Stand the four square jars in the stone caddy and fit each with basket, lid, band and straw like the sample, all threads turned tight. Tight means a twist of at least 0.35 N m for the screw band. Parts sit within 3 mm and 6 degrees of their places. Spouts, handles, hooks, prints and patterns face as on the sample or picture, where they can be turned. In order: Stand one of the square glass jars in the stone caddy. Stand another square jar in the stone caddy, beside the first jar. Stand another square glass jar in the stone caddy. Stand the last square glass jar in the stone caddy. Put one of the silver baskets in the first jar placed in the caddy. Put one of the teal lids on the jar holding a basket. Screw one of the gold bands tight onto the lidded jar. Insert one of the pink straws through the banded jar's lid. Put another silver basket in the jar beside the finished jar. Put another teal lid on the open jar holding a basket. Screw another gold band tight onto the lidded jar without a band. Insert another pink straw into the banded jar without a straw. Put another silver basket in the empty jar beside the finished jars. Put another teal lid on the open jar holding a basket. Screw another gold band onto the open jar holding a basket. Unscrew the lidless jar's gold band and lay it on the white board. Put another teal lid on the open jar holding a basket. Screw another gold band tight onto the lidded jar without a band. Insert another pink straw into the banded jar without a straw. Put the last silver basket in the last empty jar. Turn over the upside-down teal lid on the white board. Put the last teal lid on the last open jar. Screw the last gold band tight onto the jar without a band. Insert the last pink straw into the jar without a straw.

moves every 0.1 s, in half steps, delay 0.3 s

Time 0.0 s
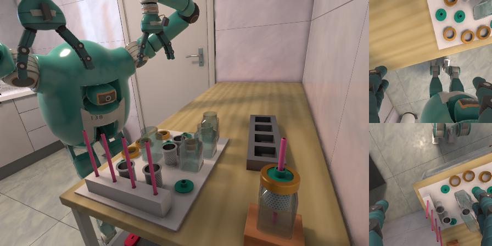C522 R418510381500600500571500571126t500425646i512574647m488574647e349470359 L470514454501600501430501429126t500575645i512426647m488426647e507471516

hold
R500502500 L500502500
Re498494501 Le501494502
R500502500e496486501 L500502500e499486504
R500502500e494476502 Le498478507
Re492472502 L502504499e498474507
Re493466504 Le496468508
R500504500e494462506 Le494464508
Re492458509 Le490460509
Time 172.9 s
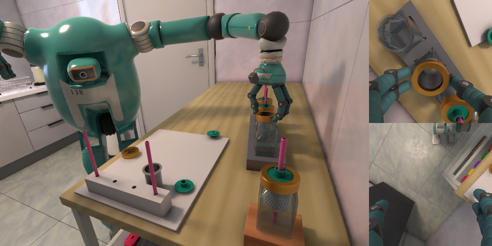C522 R371510373500600500597500524126t500425646i512574647m488574647e301447398 L555555394499600501449499586059t500538645i512462647m488463646e532491464

hold
hold
L500502500
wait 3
Lt500495500i500505500m500505500
L500500500500498500500
Lt500495500i500505500
L500500500500492500500t500501500i500501500m500505500
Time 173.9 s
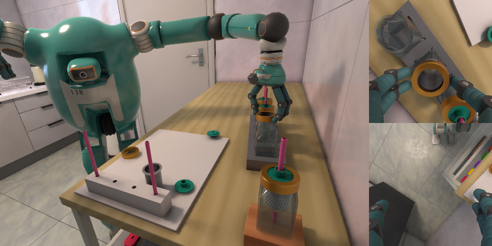C522 R371510373500600500597500524126t500425646i512574647m488574647e301447398 L555556394499600501449499586057t500538645i512463647m488463646e532491464

L499498498500468500500t500501500
L499498498500442500500t500499500m500500501
L500500500500418500500t500487498i500509499m500506499
L500500500500402500500t500477494i500516496m500515496
L500500500500394500500t500471491i500522495m500521494e499492503
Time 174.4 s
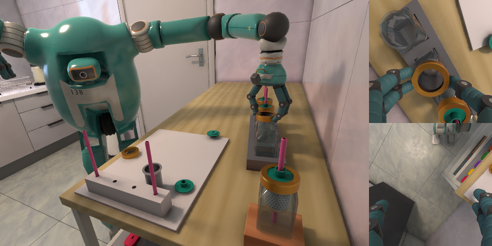C522 R371510373500600500597500524126t500425646i512574647m488574647e301447398 L555555394499600501431499572053t500536645i512466647m488468647e532491464

L500500500500394500500t500473491
L500498500499394498500t500472491i500522495m500521495
L500498500499394498500i500522494m500521494
L502498499500394500500
L503498501500394500500
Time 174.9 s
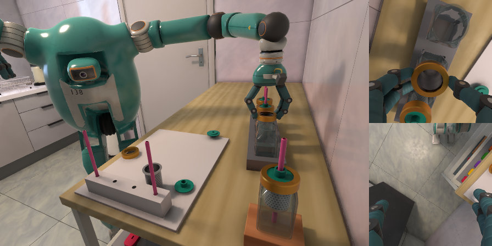C522 R371510373500600500597500524126t500425646i512574647m488574647e301447398 L554555394499600501401499486048t500533645i512467646m488469646e532490464

L501500502500394500500
L501500502500394500500
L501500502500392500500
L501500502502392499500
L501500502502394499500
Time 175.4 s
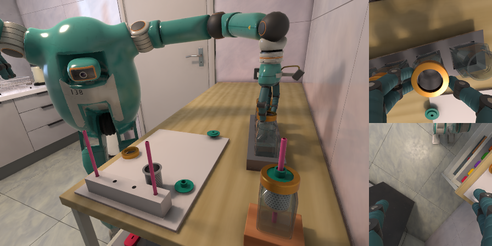C522 R371510373500600500597500524126t500425646i512574647m488574647e301447398 L554555394499600500457499410048t500533645i512467646m488469646e532490464

L500500500502394499500
L501500502502394499500e499490496
L501500502500394500500
L501498502500394500500
L500500500500394500500
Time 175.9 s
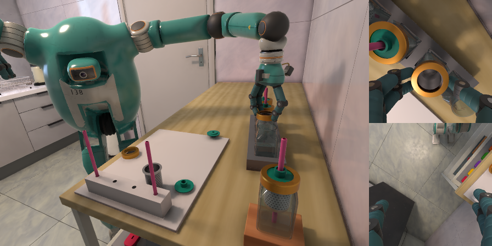C522 R371510373500600500597500524126t500425646i512574647m488574647e301447398 L554555394499600500552501414048t500533645i512467646m488469646e532489464

L500500500500394500500
L500500500500394500500
L500500500500394500500
L500500500500394500500
L500498500500394500500
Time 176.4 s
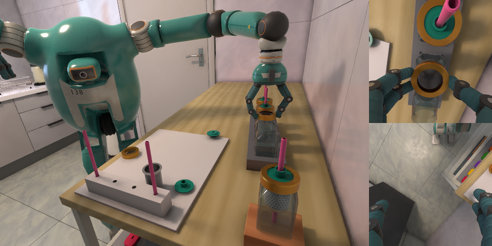C522 R371510373500600500597500524126t500425646i512574647m488574647e301447398 L555555394499600500600501495048t500533645i512467646m488469646e532488464

L500498500500394500500
L500498500500392500500
L500498500500396500500
L500500500500408500500
L500500500500426500500
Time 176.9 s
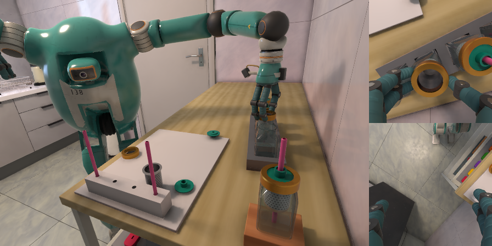C522 R371510373500600500597500524126t500425646i512574647m488574647e301447398 L555555394499600500559500581048t500533645i512467646m488469646e532488464

L500500500500458500500
L500500500500486500500
hold
L498500501500500500500
hold
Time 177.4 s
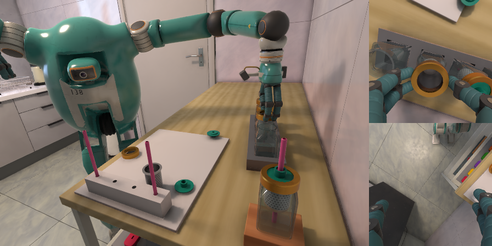C522 R371510373500600500597500524126t500425646i512574647m488574647e301447398 L555555394499600500509500600048t500533645i512467646m488469646e532488464

hold
L500496500
L500494500
L500488500
L500486500
L500484500
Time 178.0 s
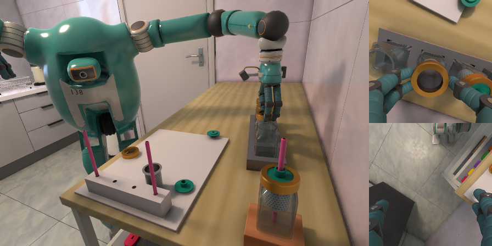C522 R371510373500600500597500524126t500425646i512574647m488574647e301447398 L554554394500600500509500600048t500533645i512467646m488469646e532488464

L500486500
hold
hold
L500500500
hold
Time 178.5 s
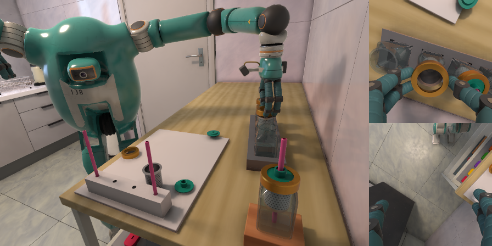C522 R371510373500600500597500524126t500425646i512574647m488574647e301447398 L554551394500600500509500600048t500533645i512467646m488469646e532487465

L499496498
L493482498500504500500
L480472496500512500500
L450486489501532502500e498486501
L422510481501552502500
L408534477500568500500
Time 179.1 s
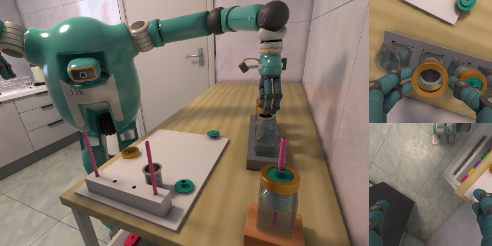C522 R371510373500600500597500524126t500425646i512574647m488574647e301447398 L553548393500600500513500599048t500533645i512467646m488469646e532485465

L402550477500574500500
L402558477501576502500
L404560477501578502500
L404562477501578502500
L407562480501574502500
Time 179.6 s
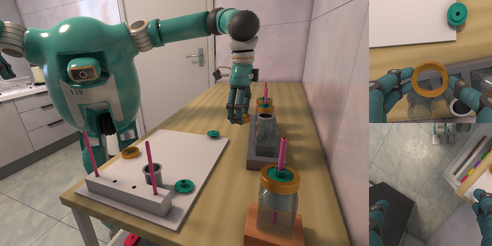C522 R371510373500600500597500524126t500425646i512574647m488574647e301447398 L529557388499600501567500574048t500533645i512467646m488469646e531488461

L418558480500566500500
L434552484500556500500
L452542488500540500500
L468534493500526500500
L484522497
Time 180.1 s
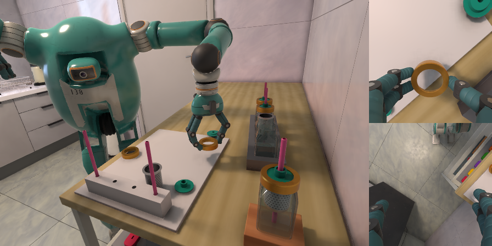C522 R371510373500600500597500524126t500425646i512574647m488574647e301447398 L506573382500600502598500518048t500533645i512467646m488469646e527498451

L496514499
L502506499500500500500
L502504499
L500502500
hold
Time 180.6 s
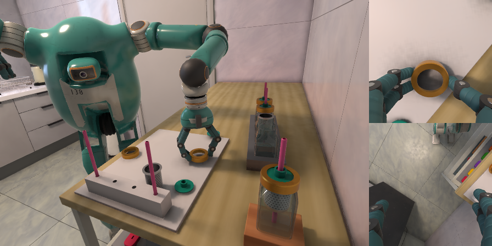C522 R371510373500600500597500524126t500425646i512574647m488574647e301447398 L502578381500600502600500506048t500533645i512467646m488469646e526501448

hold
hold
L500500500500498500500t500486497i500511498m500511498
Lt500499500i500501500m500501500
Lt500501500i500499500m500499500
L500496500500502500500t500502500i500497500m500497500
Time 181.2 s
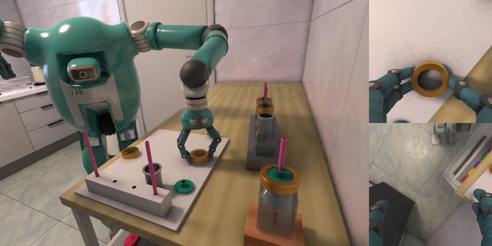C522 R371510373500600500597500524126t500425646i512574647m488574647e301447398 L502579381500600502600500507048t500533645i512467646m488469646e526501448

L500478500t500503500i500496500m500496500
L500462500t500503500
L500470500m500497500
hold
Lt500501500
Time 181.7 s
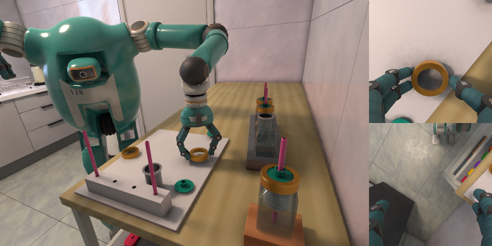C522 R371510373500600500597500524126t500425646i512574647m488574647e301447398 L502574381500600502600500506056t500537645i512463647m488465646e526499449

Lm500499500
L499498496500502500500t500496500i500504500m500504500
L495492485500512500500t500495500i500505500m500505500
L488486470500526500500i500505500e487492473
L479486450500550500500t500493499i500505499m500505499
L474490433498572501500t500499500i500501500m500501500
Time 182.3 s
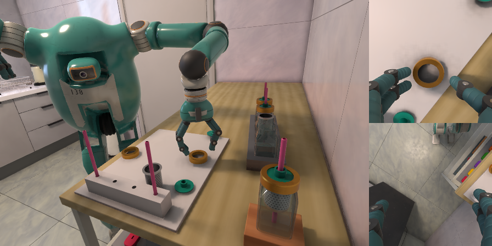C522 R371510373500600500597500524126t500425646i512574647m488574647e301447398 L502573381500600502600500505056t500537645i512464647m488464646e526499448

L470496421498584501500
L471500419498586501500
L471504425500584500500
L474506433498576501500
L481512447498556501500
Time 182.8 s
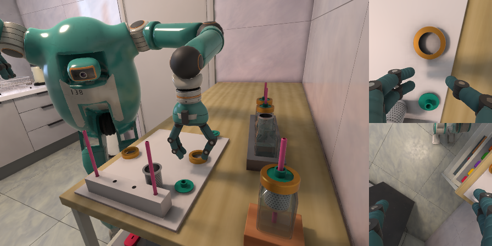C522 R371510373500600500597500524126t500425646i512574647m488574647e301447398 L496570364500600501586501449048t500533645i512468646m488468646e515500432

L489516466497536499500
L495512485497518499500
L499504496
L500500500500500500500
hold
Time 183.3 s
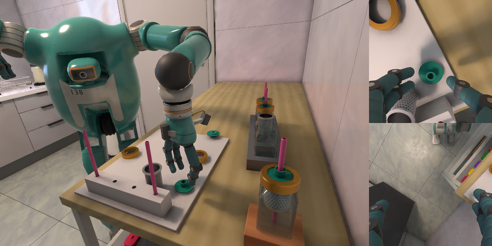C522 R371510373500600500597500524126t500425646i512574647m488574647e301447398 L490573350499600501549501413048t500533645i512468647m488468646e505503422

hold
L500506500t500496500i500504500m500504500
L500512500t500495500i500505500m500505500
L500512500i500505500
L500508500t500495500i500505500m500505500
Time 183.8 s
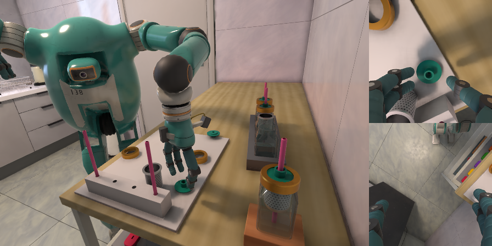C522 R371510373500600500597500524126t500425646i512574647m488574647e301447398 L490573350499600501548501412047t500532645i512468647m488469646e505503422

L500508500t500495500i500505500m500505500
L500508500t500495500i500505500
L500506500t500495500i500505500m500504500
L500506500t500495500i500505500m500504500
L500506500t500496500i500505500m500504500
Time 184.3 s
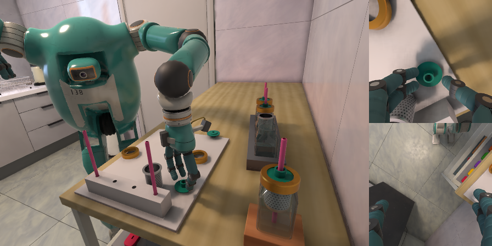C522 R371510373500600500597500524126t500425646i512574647m488574647e301447398 L490576350499600501548501412032t500525645i512476647m488476646e504505422

L500504500t500496500i500505500m500504500
L500502500t500496500i500505500m500504500
Lt500496500i500505500m500504500
Lt500496500i500505500m500504500
Lt500496500i500505500m500504500
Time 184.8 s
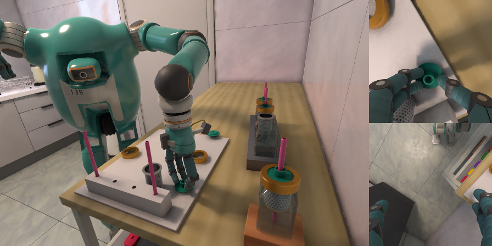C522 R371510373500600500597500524126t500425646i512574647m488574647e301447398 L490577350499600501548501412019t500518645i512483647m488481646e504505422

Lt500496500i500505500m500504500
Lt500501500i500505500m500504500
Lt500501500i500500499m500504500
Li500499499m500505500
Lm500505500
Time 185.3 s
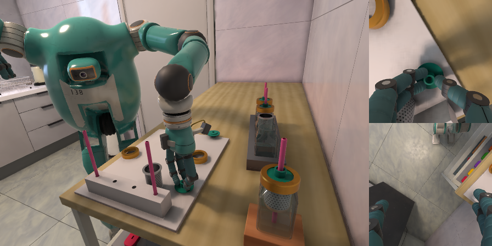C522 R371510373500600500597500524126t500425646i512574647m488574647e301447398 L490577350499600501548501412010t500514646i512488647m488487646e504505422

Lm500505500
Lt500497499i500501500m500501499
Lt500493498i500504499m500502498
Lt500492497i500505499m500504498
Lm500505498
